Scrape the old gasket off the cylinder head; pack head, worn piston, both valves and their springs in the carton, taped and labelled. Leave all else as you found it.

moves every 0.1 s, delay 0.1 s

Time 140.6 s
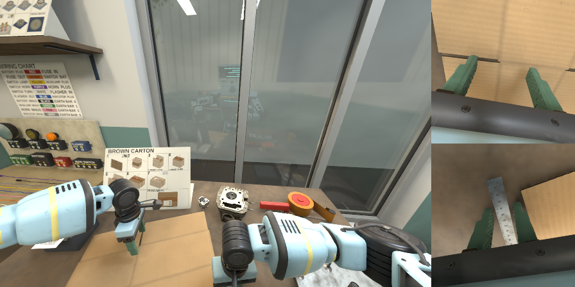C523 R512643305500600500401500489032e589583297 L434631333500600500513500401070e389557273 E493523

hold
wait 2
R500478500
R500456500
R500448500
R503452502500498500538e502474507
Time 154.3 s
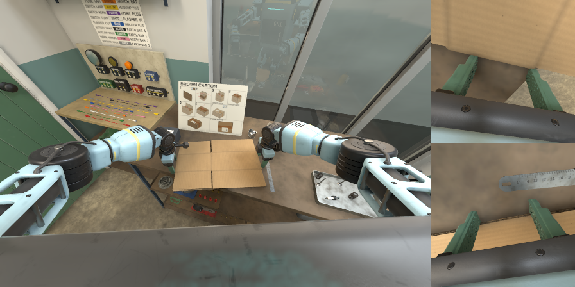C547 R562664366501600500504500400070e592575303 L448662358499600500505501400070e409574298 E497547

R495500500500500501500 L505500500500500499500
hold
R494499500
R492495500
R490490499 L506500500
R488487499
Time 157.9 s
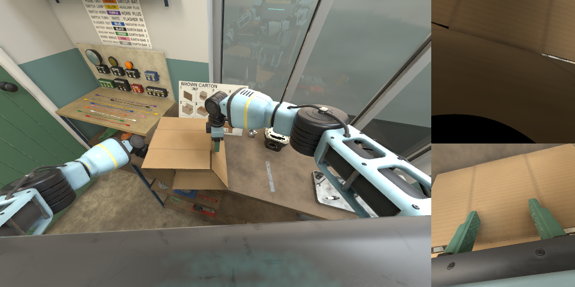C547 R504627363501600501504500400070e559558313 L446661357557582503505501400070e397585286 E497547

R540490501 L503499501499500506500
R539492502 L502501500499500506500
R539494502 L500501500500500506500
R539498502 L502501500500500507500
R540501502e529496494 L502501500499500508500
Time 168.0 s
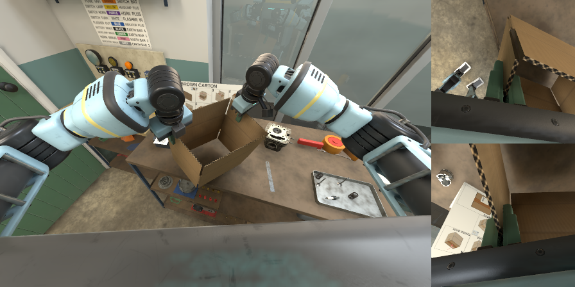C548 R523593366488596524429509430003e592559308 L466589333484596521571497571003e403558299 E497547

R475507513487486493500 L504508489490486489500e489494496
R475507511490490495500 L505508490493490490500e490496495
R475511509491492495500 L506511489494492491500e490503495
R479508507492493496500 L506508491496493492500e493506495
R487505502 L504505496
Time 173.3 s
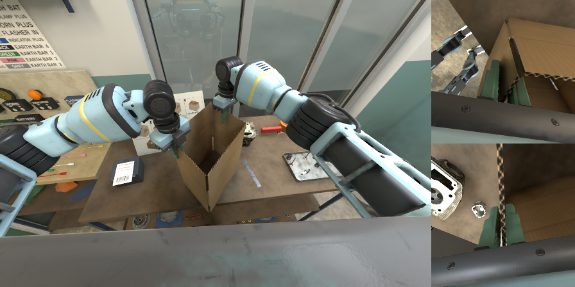C547 R510602374498600499440498420008e557554313 L469601327502600501560498580012e397559296 E497547

L501500501501500500497
hold
L501500504502499499500
R498497495498492501497 L498497503502493499500
R501492492498482501500 L494492501502482499497
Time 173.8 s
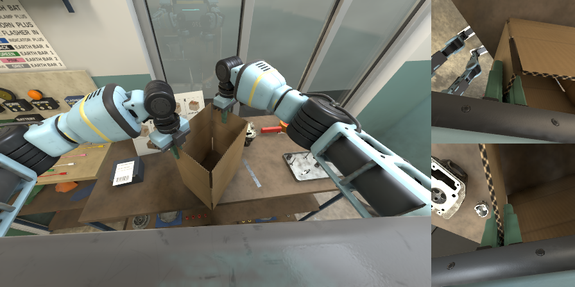C547 R511602375500600501438500421004e557554313 L469601326501600499561500579005e398559296 E497547

R501491489498474501500 L493490498503474499500
R498494489497471501500 L495493494503471499500
R496499489497471501500 L497496491503470500504
R494500490497471500504 L497497491503470500500
R495500491496477500500 L498498494503476500500
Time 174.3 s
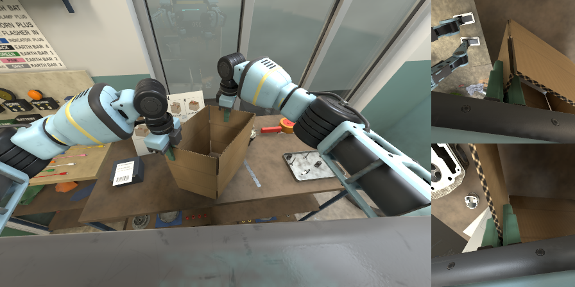C547 R512599373499600502475501403003e562553314 L466598322501600499525501597003e394560294 E497547

R496500493496487500500
R497500495497500500500 L502499507504500500500
R497501497497513500500 L504499513504512500500
R497502498496521500500 L505499517504520500500e505494505
R497502498496523500500e493497500 L505499518504523499500e506494505
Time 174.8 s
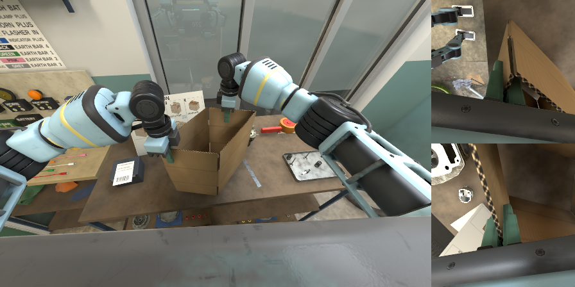C547 R512599373499600501484501401003e562554313 L465598321501600499515501599003e393560294 E497547

R497502498496522501500 L505500517504522499500e506496504
R497502498496520501500 L506501516504520498500
R497505497496517501500 L506503514504517498500
R496507496497514501500 L506505512504513498500
R496506496497509502527 L505504510504508498527
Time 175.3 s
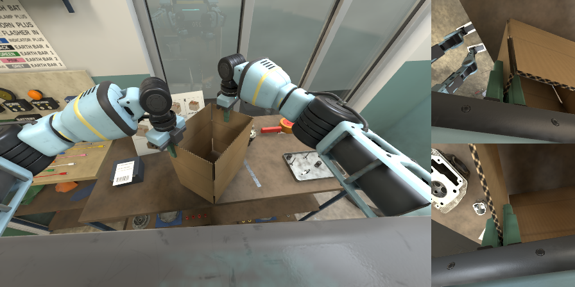C547 R513601375500600501446501416003e560553313 L467599327500600498554501584003e396559296 E497547

hold
hold
hold
hold
L500501500500500500500
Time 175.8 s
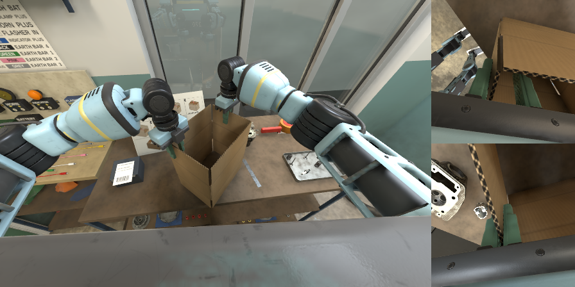C547 R512602374498600499439498420010e560554313 L468600329502600501560498580030e397559296 E497547

hold
hold
hold
hold
R499500499500503500500 L506499494500503500500
R498500499500505500500 L512499489500505500500
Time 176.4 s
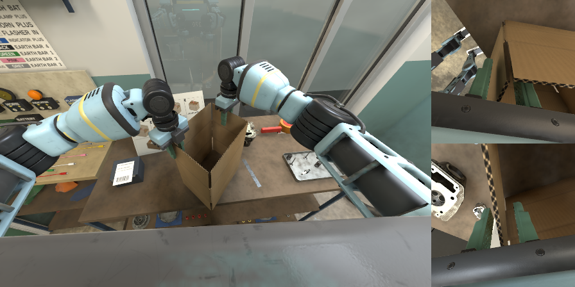C547 R512602373498600499440498420030e560554313 L468601329502600501560498580030e397559296 E497547

R497500498500505500500 L515500487500505500500
R497500498500505500470 L514500488500504500470
L508500493500503500500
hold
hold
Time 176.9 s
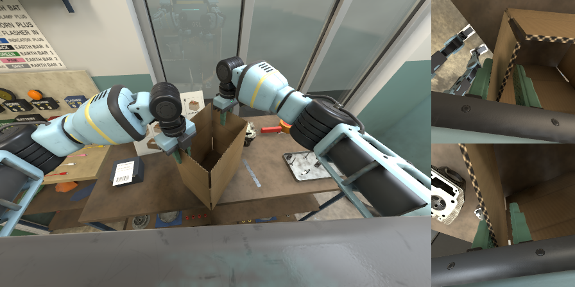C547 R511602373498600499433498425013e559555313 L474600324502600501566498575030e400560298 E497547

hold
hold
hold
hold
R495499495497497502500 L502499505502497498500
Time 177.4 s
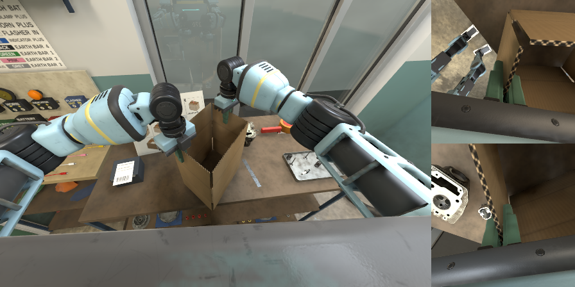C547 R512602374500600501433501426003e560555313 L474600323500600499567501574003e400560298 E497547

R497496494497488502500 L497496507503488498500
R499493493497479502500 L491492509503478498500
R501493489497474502500 L489492509503473498500
R502496485497473502500 L489494507504472499500
R502499483496473501500 L491497506504472499500
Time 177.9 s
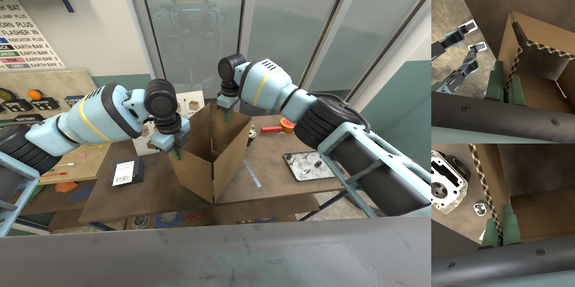C548 R514600373500600502453502412003e563554313 L470599323500600498548502588003e398559297 E497547

R502499482496473501500 L491497506504472499500e489497494
R502500481496473501500 L491497506505472500500
R501500482495474500500e510499499 L492497505505474500500
R499500486495483499500 L496498505504483500500
L500498506504492500500
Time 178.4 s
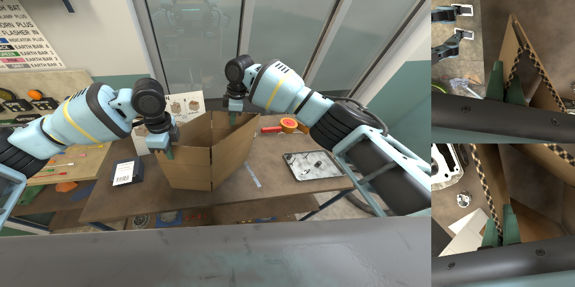C547 R518599367499600502497502400003e573555313 L464598323501600498503502600003e393559293 E497547

hold
R495501493
R495501494496497500500 L502498506504498501500
R492501498496506500500 L506498506505507500500
R488501503496516500500 L511499506505517500500
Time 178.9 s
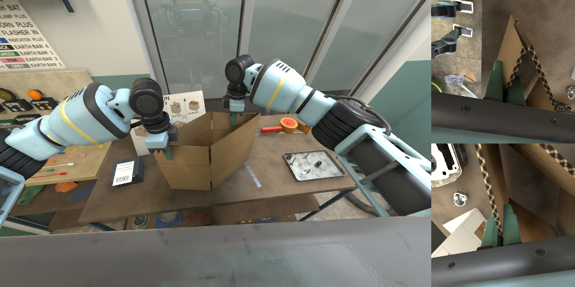C548 R518599367500600502499502400003e573555313 L463598323501600498501502600004e393559293 E497547

R485501505496523501500 L515499506504522499500
R485501506496524501500 L515499506504524499500
R485502505496524502500 L515500507505523498500
R487503503496523502500 L513501507505522498500
R490505501496518502500 L510503507505517498500
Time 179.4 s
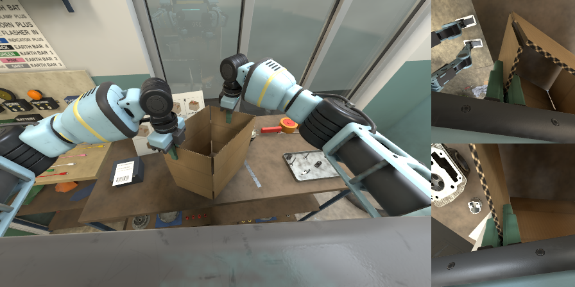C548 R514600372500600502459502409003e564554313 L469599324500600498541502591003e397559296 E497547

R493506498496513502527 L508505508504512497527
R494505496496507502500 L505504507504506497500
R498502498
R500500499499500501500
hold
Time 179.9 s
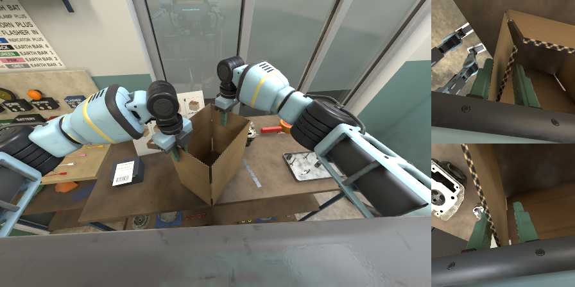C548 R512602373499600499441499419030e560555313 L472600326502600501559498581030e399560297 E497547

L500500500500500500500
hold
hold
R499477500 L500477500e500482503
R500456500 L501455500e500462505
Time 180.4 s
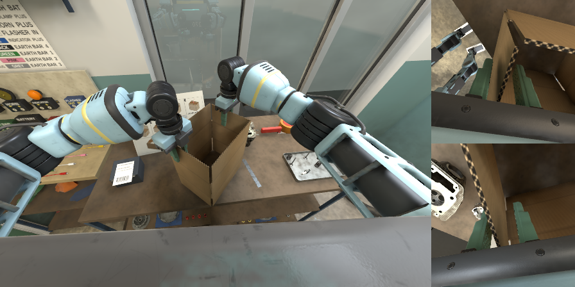C547 R512602372499600498441498419030e560555313 L472600325502600501559498581030e399560297 E497547

R501449501501497500500 L501449499501503500500e500457503
R503461500500492500540 L501460496500508500540e500464500
R504476503500479500500 L502475494500521499500e500477500
R506488506500466500500 L504488491500533499500
R507498506500460499500 L504497488500538500500
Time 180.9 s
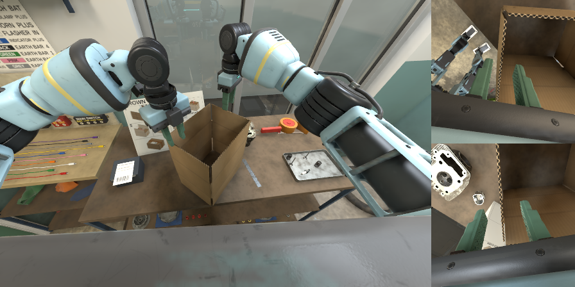C547 R513581374499600499461498408056e558543314 L472579324502600501575498566030e399542298 E497547

R508496506501459499500 L504497488501539500500
R508499505501459500500 L504498487500539499500e499492498
R508500506501459500500 L504499487500540499500e499489498
R508499506501459500500 L504498488501540500500e500494499
R508500506501459499500 L504501487500540500500e502502502
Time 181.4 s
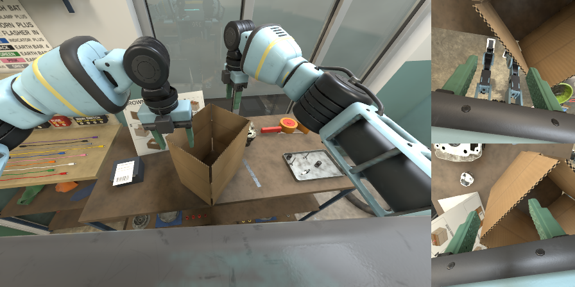C547 R517580377500600498536498407070e556541313 L474578317502600499600498497070e399540298 E497547

R508499507501460499500 L504499488500539499500e502503502
R508500506500462500500 L503499488500536499500
R504498504500476500500 L502499493501523500500
hold
R500500500501499500500
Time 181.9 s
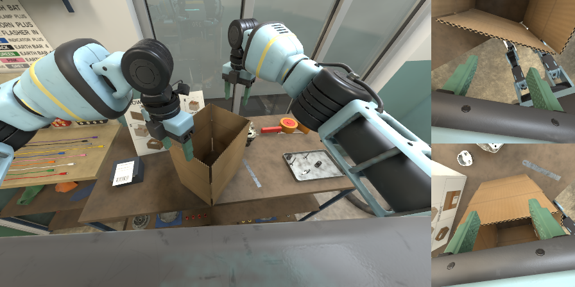C547 R521580380501600498582498443070e554539313 L476578311501600499582498443070e400541298 E497547

L500500500
hold
R500503500 L500502500
R499515501 L500515500
R500528501 L500528501
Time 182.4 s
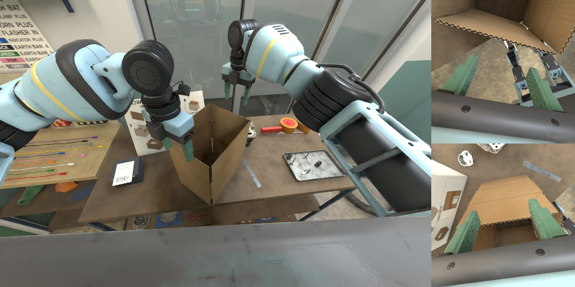C547 R521581380501600499582498443070e555539313 L476579312501600499582498443070e400541299 E497547

R500535502 L500535501
R500533501e503514500 L501533502
R496524494498500501500e504511500 L504525507502499499500
R491515487496500503500e505510500 L509516513505499497500
R485510479493499505500e508511501 L514510520506500496500
